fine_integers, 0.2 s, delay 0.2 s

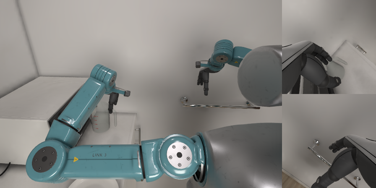R 515 59 284, 0 0 -100, 100 0 0, 96, tips 15 -12 123, 21 106 124, 4 106 125. L 390 478 235, 8 15 -99, -100 1 -7, 49, tips 15 -15 124, 21 -79 126, 4 -79 125. Camera -229 304 613, 89 7 -45, 7 -100 0
51539,5932,28369,-22211,-22216,-4,9600,1500,-1198,12308,2123,10560,12426,403,10630,12534,38956,47812,23494,-21067,21108,774,4927,1531,-1512,12448,2103,-7930,12564,424,-7947,12539

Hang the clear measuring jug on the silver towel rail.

51527,5933,28375,-22214,-22214,1,9600,1500,-1198,12309,2123,10560,12426,403,10630,12534,43896,55019,19599,-19935,20141,1305,3591,1577,-2611,12374,2103,-7018,12519,424,-7547,12539
